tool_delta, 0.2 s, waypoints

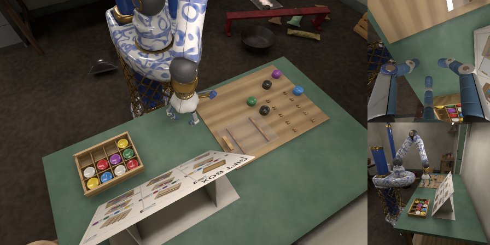R 7 642 425, 2 100 9, -37 9 -93, 44, tips 0 -30 147, 26 15 146, -26 15 147. Base. Camera 1511, 0 85 52, 100 0 0

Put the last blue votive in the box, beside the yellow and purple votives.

R543464502500501500499t500500500i500499499m500500500 B500500500
